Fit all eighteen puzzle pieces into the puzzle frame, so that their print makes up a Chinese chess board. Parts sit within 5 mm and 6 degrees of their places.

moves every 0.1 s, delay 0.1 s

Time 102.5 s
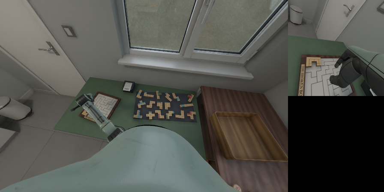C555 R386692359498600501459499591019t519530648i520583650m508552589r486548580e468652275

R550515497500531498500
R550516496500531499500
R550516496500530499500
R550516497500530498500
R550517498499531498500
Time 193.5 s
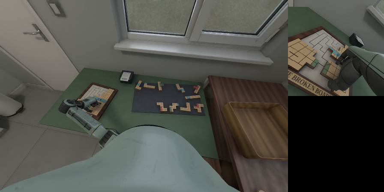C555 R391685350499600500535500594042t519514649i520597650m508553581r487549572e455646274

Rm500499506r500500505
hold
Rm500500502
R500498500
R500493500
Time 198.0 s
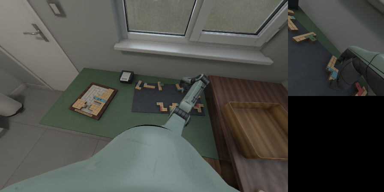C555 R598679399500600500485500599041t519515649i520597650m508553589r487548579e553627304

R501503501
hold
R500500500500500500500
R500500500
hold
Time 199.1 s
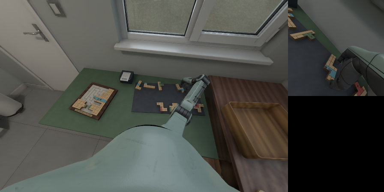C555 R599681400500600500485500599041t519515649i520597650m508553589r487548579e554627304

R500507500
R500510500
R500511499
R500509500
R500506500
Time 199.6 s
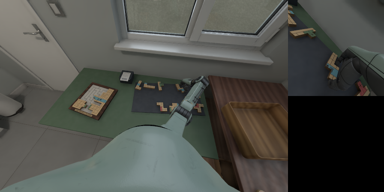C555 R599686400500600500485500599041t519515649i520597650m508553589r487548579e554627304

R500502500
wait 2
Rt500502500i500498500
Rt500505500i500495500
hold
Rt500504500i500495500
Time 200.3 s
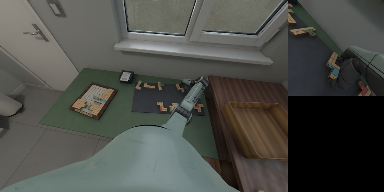C555 R599686400500600500485500599036t520518649i520594650m508553589r487548579e554627304

Rt500499500i500499500
Rt500507499i500492499m500500499r500500499
Rt501516498i501485498m500500496r500500497
Rt502523496i503479496r500500496
Rm500500496
Rt502523496i503477496m500500496r500500496
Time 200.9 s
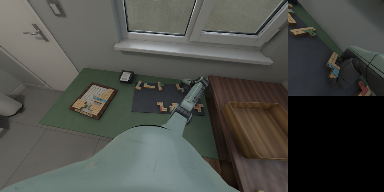C555 R599686400500600500485500599032t520521649i520591650m508553586r487548576e554627304

Rm500500496
Rm500500496r500500497
Rm500500496r500501497
R499499500
R499495500m500500497r500501497
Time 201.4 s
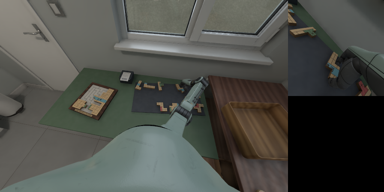C555 R599686400500600500485500599032t520521649i520590650m508553579r487549571e554627304

R500489500
R500482500m500501497r500501498
R498478500
R492480499499501500500
R483486498r500502499
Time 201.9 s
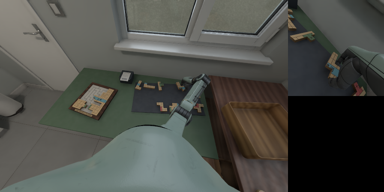C555 R598678400500600500485500599032t520521649i520590650m508554576r487550568e553627304

R470493497500502500500
R458498496500503500500
R449500495500503500500
R444500495500504500500
R441500495500504501500
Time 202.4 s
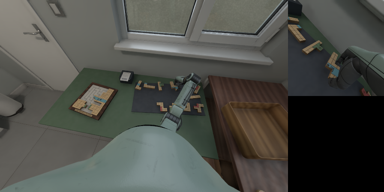C555 R574675397501600500491500600032t520521649i520590650m508554576r487552568e537642297

R441500495500503501500
R442500495499503501500
R442501495499504501500
R441500494500504501500
R441500494500504500500
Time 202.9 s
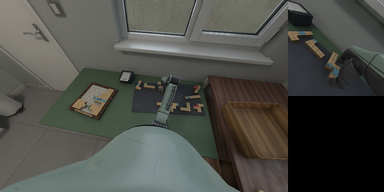C555 R544675395500600500498500600032t520521649i520590650m508554576r487552568e523650291

R442500495500504500500
R442500495500503501500
R442500495500503501500
R442501494500504501500
R441500494500504500500
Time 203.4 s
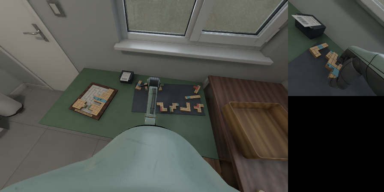C555 R509675391500600501507499600032t520521649i520590650m508554576r487552568e506656283

R441500494499504500500
R442500495499503501500
R442500495500503501500
R442500495500504501500
R441500494500504501500
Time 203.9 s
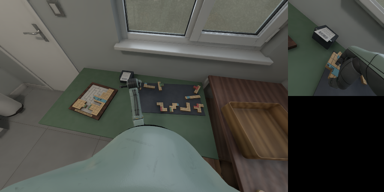C555 R479675388500600500513500599032t520521649i520590650m508554576r487552568e497656282

R442500494500503500500
R442500494500503500500
R442499495500504501500
R442499494500504501500
R442499494500504500500
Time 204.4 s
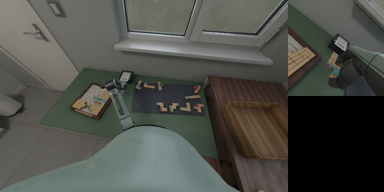C555 R447675385500600500521500598032t520521649i520590650m508554576r487552568e484653284

R442500495500503500500
R441500495500503501500
R442500494500504501500
R442500494500504500500
R442501494500504500500
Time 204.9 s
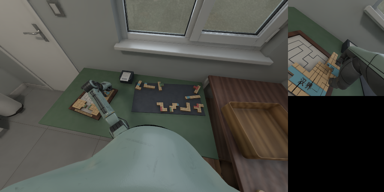C555 R415676382500600500528500596032t520521649i520590650m508554576r487552568e466645289

R444502494501503501500
R447502495501503501500
R452502496500503501500
R457503496500503501500
R468504496
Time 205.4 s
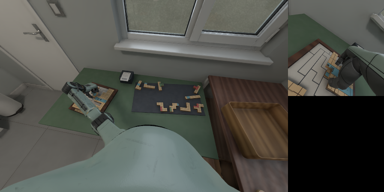C555 R385677379500600500535500594032t520521649i520590650m508554576r487552568e446630293

R479503497500501501500
R489502499
R496501500
hold
hold
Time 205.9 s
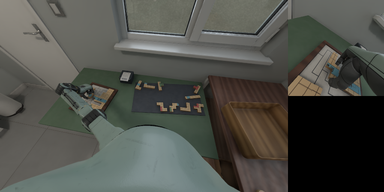C555 R377679378499600500536500593032t520521649i520590650m508554576r487552568e438621295

R500500500501500500500
hold
R500500500
R500502500
R500505500
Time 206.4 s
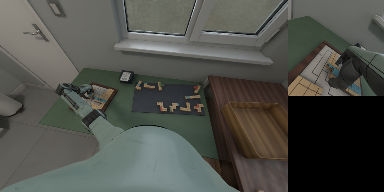C555 R377679378500600501536499593032t520521649i520590650m508554576r487552568e438621295

R500506500501499501500
R500505500
R501505500500499500500
R501505500
R501506500
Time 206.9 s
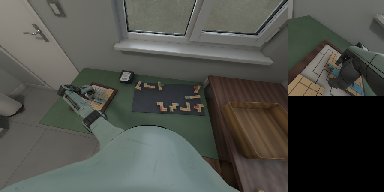C555 R377682379499600502535499594032t520521649i520590650m508554576r487552568e439622294

R501506500
R501505499500499500500
R501504499
R501502500500499500500
hold
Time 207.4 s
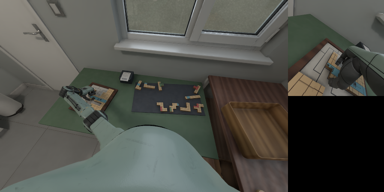C555 R377685378499600502534499594032t520521649i520590650m508554576r487552568e439622294

R500500500
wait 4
R500500499
hold
hold
Rt501521496i502480496
Rt500509499i501491499
Rt500499500i501500500
Ri500501500
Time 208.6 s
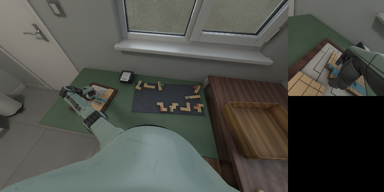C555 R377685378499600501533499594034t519520649i520591650m508554576r487552568e439623294

Rt500499500
Ri500501500
Rt500498500i500501500
Rt500495500i500505500m500499502r500499502
Ri500505500m500499507r500498506
Rt500498500i500503500m500499510r500497508
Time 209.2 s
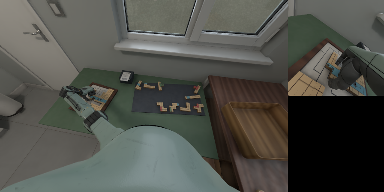C555 R377685378499600502533499594038t519517649i520594650m508553576r487552568e439623294

Rm500499509r500498508
Rm500500507r500499506
hold
Rr500500502
Rm500500501
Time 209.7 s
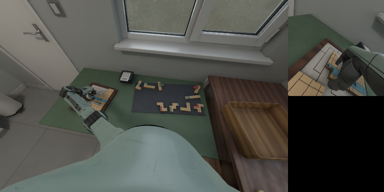C555 R377685378499600502533499594041t519515649i520597650m508552589r487549579e439623294

R501496500
R501492500
R500486500
R500481500
R505482501500501500500
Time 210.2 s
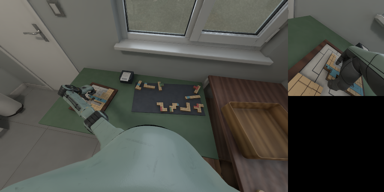C555 R377680378499600502533499594041t519515649i520597650m508552589r487549579e440623294

R511487503500502500500
R523493505500505500500
R535497508500507500500
R547500511500509499500
R554500512499511499500
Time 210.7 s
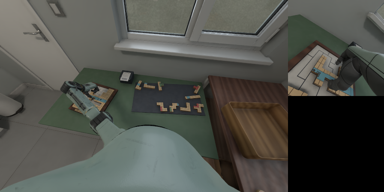C555 R393675382499600502543498590041t519515649i520597650m508552589r487549579e447630294

R558500513499512500500
R559500513500512500500
R559501513500512499500
R559501514499512499500
R559500514499512499500
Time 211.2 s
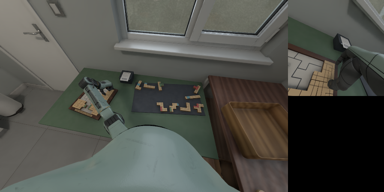C555 R425675389499600501562500578041t519515649i520597650m508552589r487549579e462639296

R559500513500512499500
R559500513500512499500
R559500513500512499500
R559500513500513499500
R558500514500513500500
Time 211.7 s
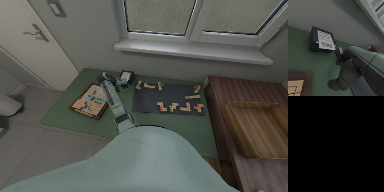C555 R455675395500600501577500564041t519515649i520597650m508552589r487549579e472642299

R558499514500512500500
R559499513500512499500
R559500513500512499500
R558500513500512499500
R559500513500512499500
